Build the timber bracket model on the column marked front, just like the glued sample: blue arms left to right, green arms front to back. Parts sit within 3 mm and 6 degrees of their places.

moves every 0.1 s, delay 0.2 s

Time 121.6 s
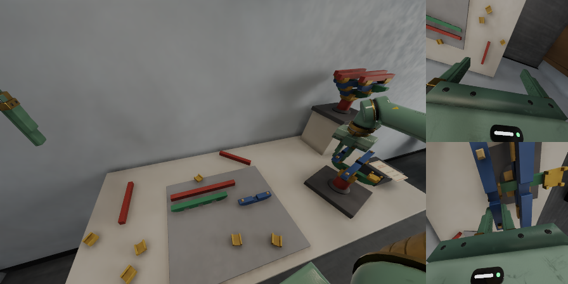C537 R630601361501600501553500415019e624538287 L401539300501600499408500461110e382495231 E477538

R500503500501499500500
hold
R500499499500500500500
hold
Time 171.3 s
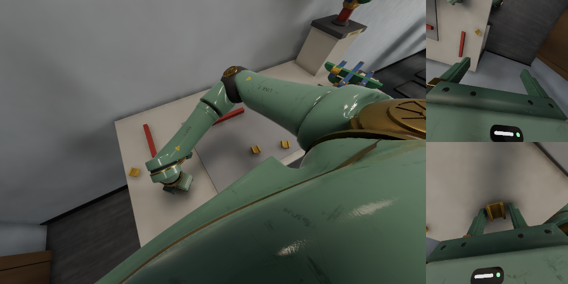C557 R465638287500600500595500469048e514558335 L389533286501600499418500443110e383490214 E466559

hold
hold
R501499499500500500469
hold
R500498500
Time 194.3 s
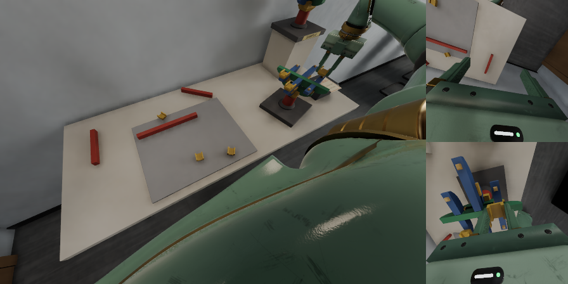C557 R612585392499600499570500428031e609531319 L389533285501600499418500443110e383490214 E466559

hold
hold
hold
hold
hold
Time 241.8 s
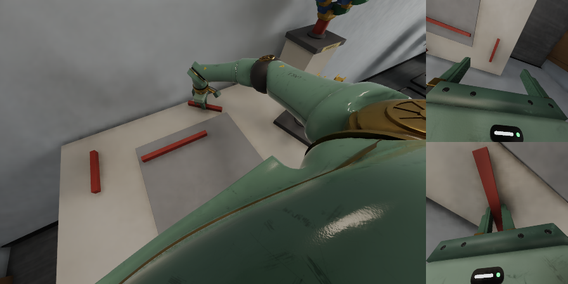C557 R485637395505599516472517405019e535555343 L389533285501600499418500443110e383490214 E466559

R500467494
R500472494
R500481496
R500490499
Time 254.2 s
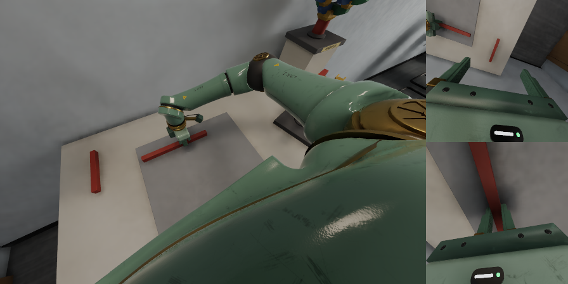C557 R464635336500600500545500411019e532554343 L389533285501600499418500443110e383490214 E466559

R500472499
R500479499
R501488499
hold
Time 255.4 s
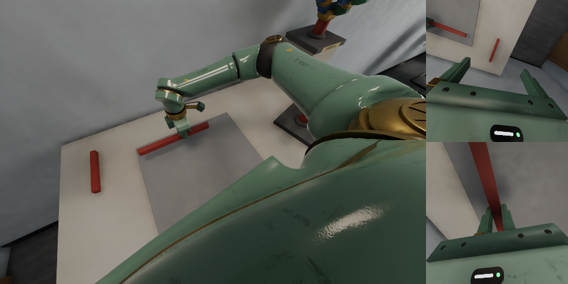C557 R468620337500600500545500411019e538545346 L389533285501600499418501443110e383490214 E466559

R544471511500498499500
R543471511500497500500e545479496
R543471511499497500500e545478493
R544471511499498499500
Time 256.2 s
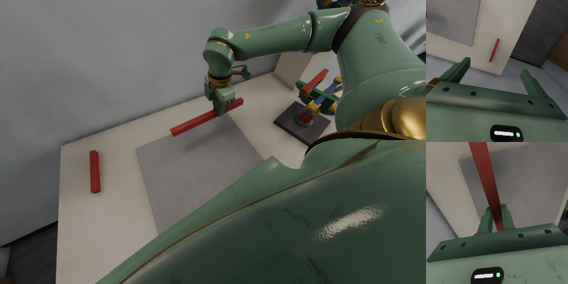C557 R504595347499600500552500415019e577529343 L390532285501600499418501443110e383490214 E466559

R544473512499498500500
R546476512499498499500
R547479512500498499500
R548482513500498499500
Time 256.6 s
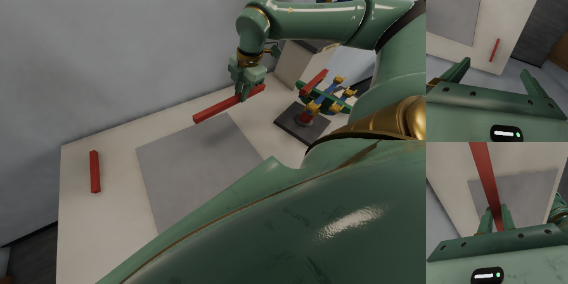C557 R523583353499600500556500417019e594526333 L389533285501600499418501443110e383490214 E466559

R549485514500497500500
R550488514500497500500
R551491514500498499500
R551495515500498499500
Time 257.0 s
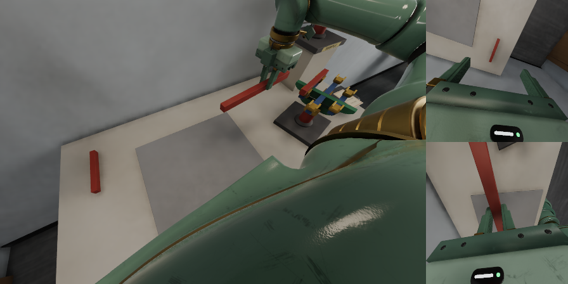C557 R545575359499600500559501419019e607529321 L389533285501600499418501443110e383490214 E466559

R552498515500497499500
R552499515500497499500
R552499514500498500500e507506486
R552499514500498500500e505506488
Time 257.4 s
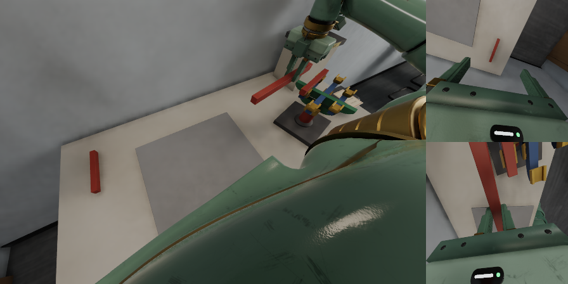C557 R567572366500600500562500422019e614533312 L389533285501600499418501443110e383490214 E466559

R552500515500498499500e504503492
R552502515500498499500
R551506515500497499500
R547511514501497499500
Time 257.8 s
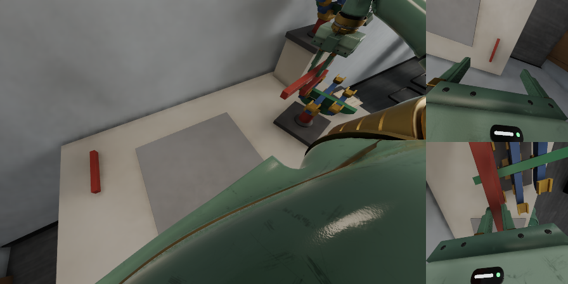C557 R590572372499600500565500424019e617535307 L389533285501600499418500443110e383490214 E466559

R540515512501498499500
R526516507
R511514503
R503508501500499500500
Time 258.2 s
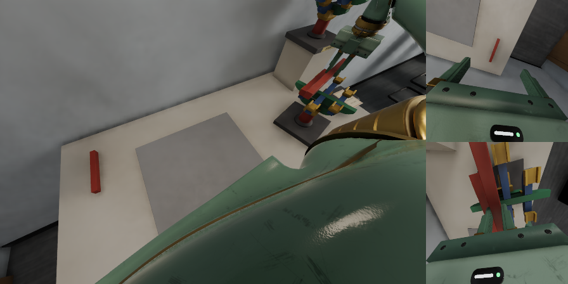C557 R610577378500600500568500427019e617534307 L389533285501600499418500443110e383490214 E466559

hold
R500499499500500500500
hold
hold
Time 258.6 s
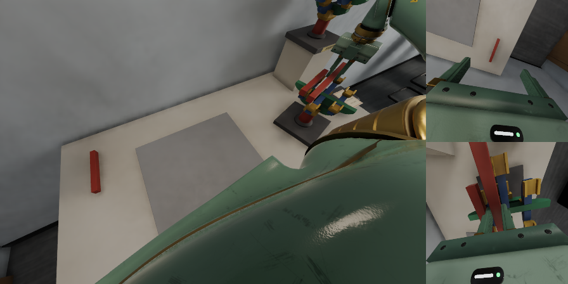C557 R613581379500600500569500427019e617535307 L389533285501600499418500443110e383490214 E466559

hold
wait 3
R505501495
R509503491500501500500
R509504490e503508490
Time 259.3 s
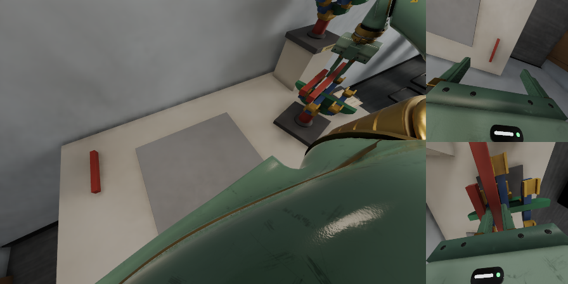C557 R613581379500600500569500427019e617535306 L389533285501600499418500443110e383490214 E466559

R506505493e503506492
R503505497
R501505499500500500500
R500504499
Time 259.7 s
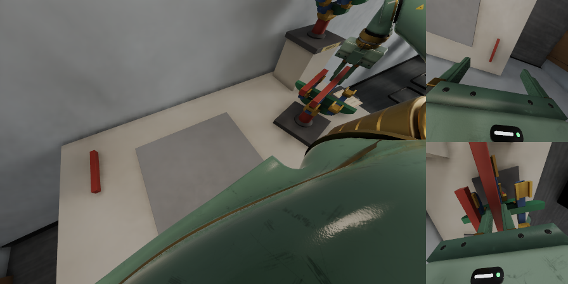C557 R617583376500600500568500427019e619537303 L389533285501600499418500443110e383490214 E466559

R500504499
R500505500
R499505500
hold
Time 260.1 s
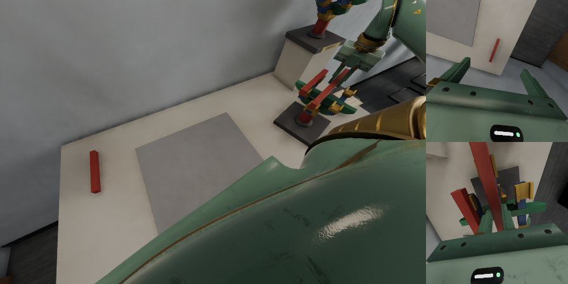C557 R617586375500600500568500426019e619537302 L389533285501600499418500443110e383490214 E466559

R500500499
hold
hold
hold
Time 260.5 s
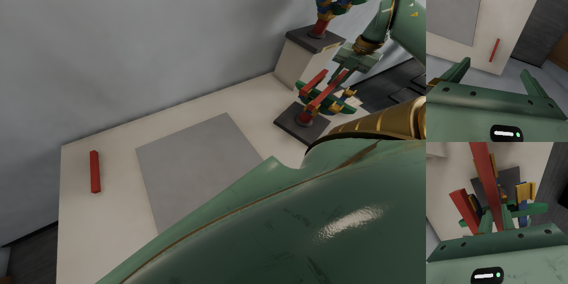C557 R617587376501600501568500427019e619537302 L389533285501600499418500443110e383490214 E466559

R500500500500500500515
R500499500500500500513
hold
R500500499
R500497499 L500504500500500500460
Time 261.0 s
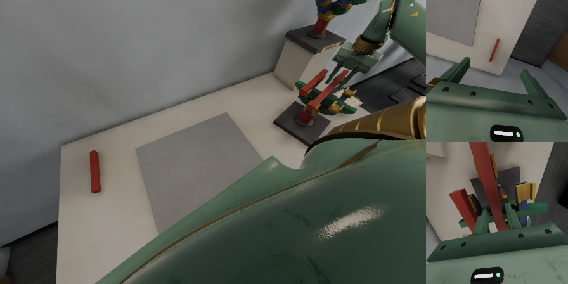C557 R617587376501600501568500427032e619537302 L389533285501600499418500443110e383490214 E466559

R500490499 L499511502500500500460
R500483500 L496523505500501500460
R500478500 L494537508500502500462
R495478497 L493545509500502500500
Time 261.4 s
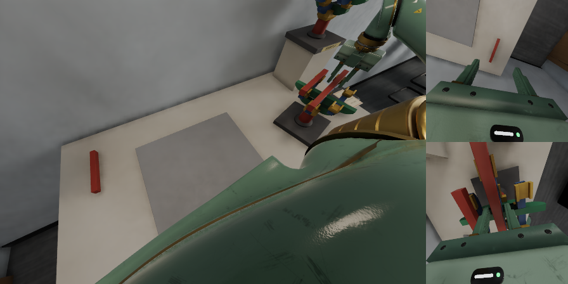C557 R617584375500600501568500427032e619537302 L389536286501600499417500444070e382491215 E466559

R486483493 L493547510501502500500
R473489487500500500512e503504494 L493548510501502500500e494516504
R461495481e503508491 L493549510500502501500e493525510
R455499478e502507492 L493548510500503501500
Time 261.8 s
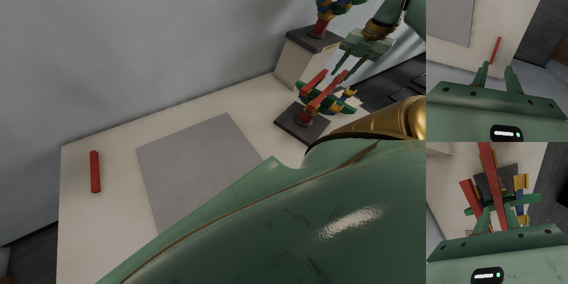C557 R612576373501600501568500427032e620535302 L386556290501600499416501446036e378501218 E466559

R452502477e501507495 L492549510
R452502476 L492549510501502500500
R452502476 L493549510501503501500
R452502476 L493548510
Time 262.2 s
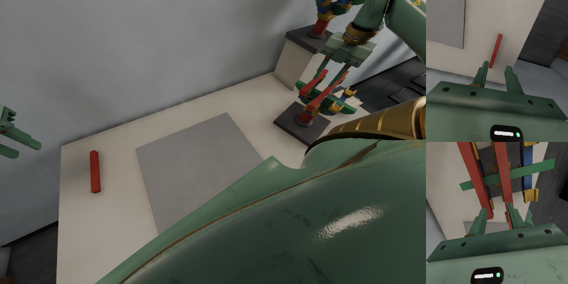C557 R592575364501600501568500427044e621538298 L383578295501600499414500449036e376512223 E466559

R452502477 L493548511501502500500
R452502477e493503514 L492549511501503500500
R452501477 L492549511
R454501477499500501500 L493547510501502501500
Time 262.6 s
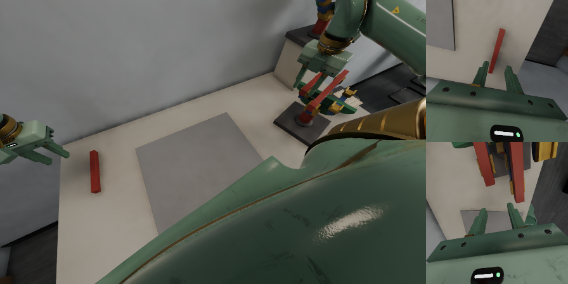C557 R571576354501600501568500427044e620539300 L380600300501600499412500453036e375524229 E466559

R456502478 L494543509501502501500
R464501482 L495535507501502501500
R476500488 L496523505
R487500493 L498512503
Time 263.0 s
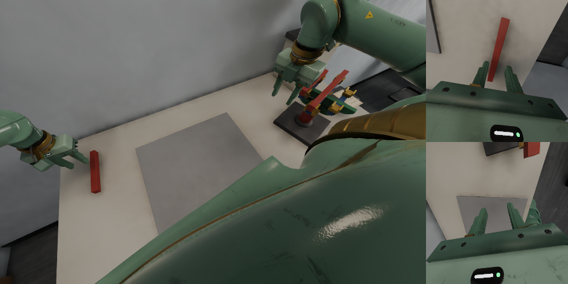C557 R552577344501600501568500427044e616537309 L377620304500600499411500455036e378537236 E466559

hold
hold
hold
hold
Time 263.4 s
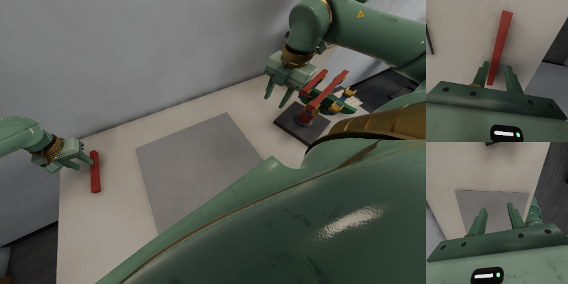C557 R547577342500600501568500427044e613534314 L377625305500600500410500456036e380542238 E466559

hold
L501507499
L503515499500501500500
L503522499
L502525499
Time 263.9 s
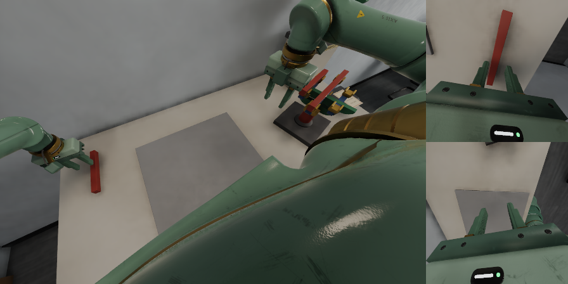C557 R547577342500600500568500427044e613535313 L377626305500600500410500456036e380542238 E466559

L501520499e505509504
L500512499
L500505499
hold
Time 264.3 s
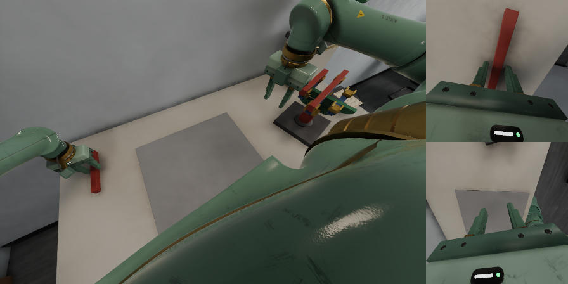C557 R547577342500600500568500427044e613535313 L378636304500600499410500457036e382548240 E466559

hold
hold
L500500500500500500464
hold
hold
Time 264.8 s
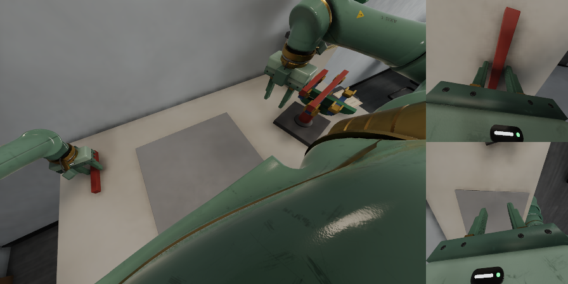C557 R547578342500600500568500427044e613535313 L378637304500600500410500457036e383548240 E466559

hold
L500495500
L500489500
L500480500
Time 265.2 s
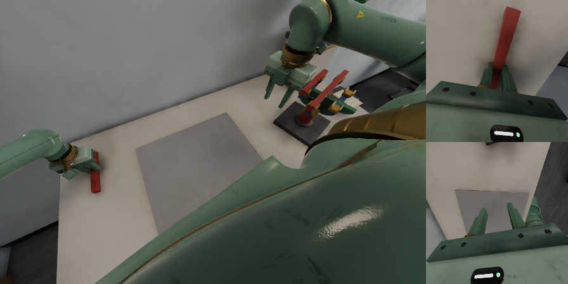C557 R547578342500600500568500427044e613535313 L378638304500600500410500457019e383549240 E466559

L501470499
L501468500
L500476499
L500487499
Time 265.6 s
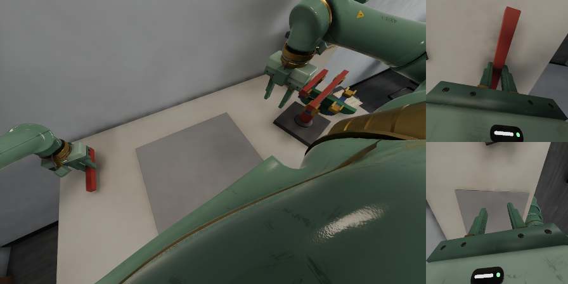C557 R547578342500600500568500427044e613535313 L378629304500600500410500457019e381544238 E466559

L500495500
hold
hold
hold
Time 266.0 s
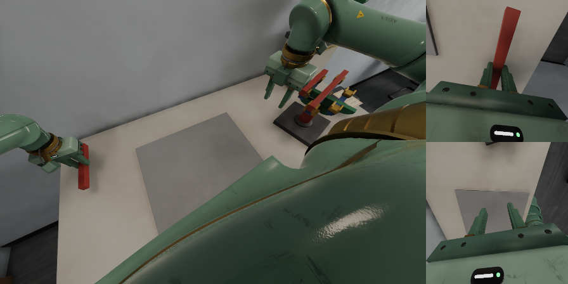C557 R547578342500600500568500427044e613535313 L378622304500600500410500457019e379540237 E466559

B500499500
B500496500
B499491500
B498487500
B498483500
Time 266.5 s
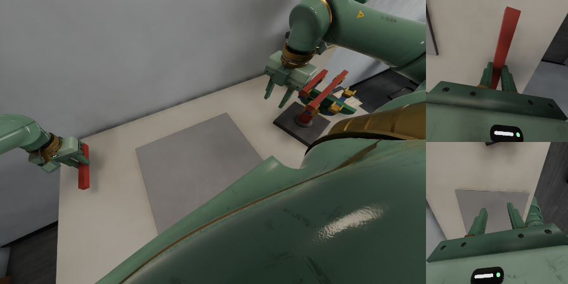C557 R547577342500600500568500427044e614535314 L378623304500600500410500457019e380540237 E466559

B498478500
B497474501
B496470501
B496466500
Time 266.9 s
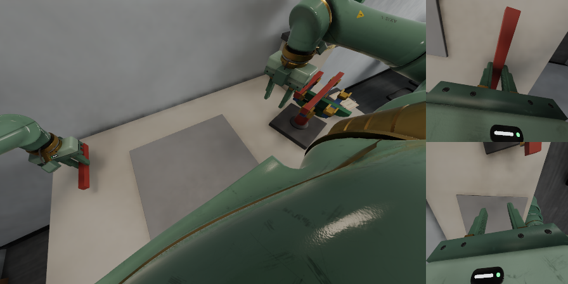C557 R547577342500600501568500427044e614535314 L378623304500600500410500457019e380540237 E466559

B495462500
B495459501
B495457501
B494454500
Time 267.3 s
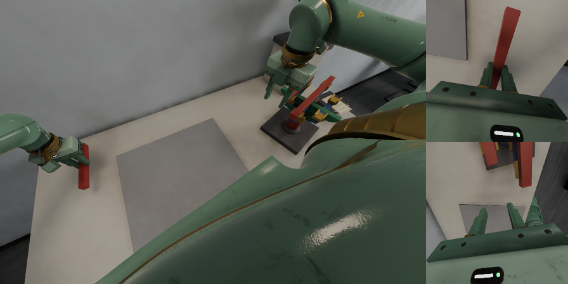C557 R547577342500600500568500427044e613535314 L378623304500600500410500457019e380540237 E466559

B494452500
B494450501
B494448501
B494447501
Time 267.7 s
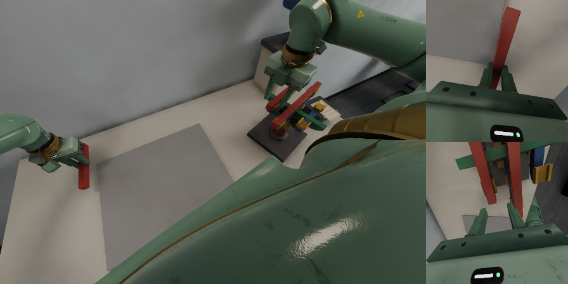C557 R547578342500600500568500427044e613535313 L378622304500600500410500457019e379540237 E466559

B493447500
B493447500
B494446501
B494446501
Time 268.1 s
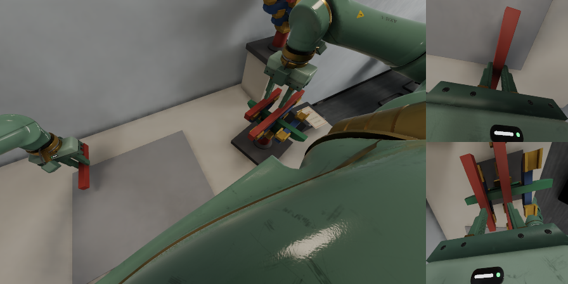C557 R547578342500600500568500427044e613535313 L378623304500600500410500457019e379540237 E466559

B493447501
B493449500
B494450500
B495452501
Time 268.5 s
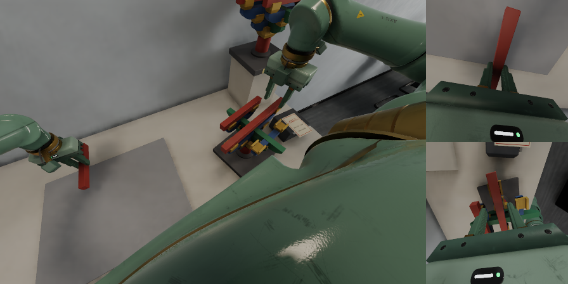C557 R547578342500600500568500427044e613535313 L378623304500600499410500457019e379540237 E466559

B495455501
B495458500
B495460500
L500499499 B495463501
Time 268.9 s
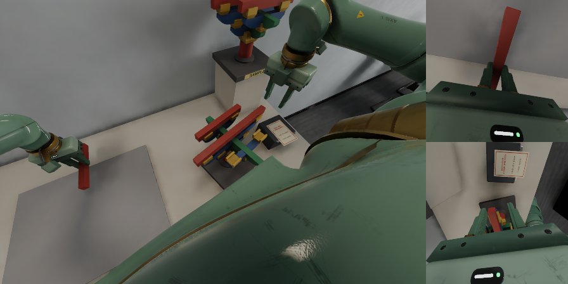C557 R547578342500600500568500427044e613535313 L378622304500600499410500457019e379540237 E466559

B496468501
B497471500
B497475500
B497479500
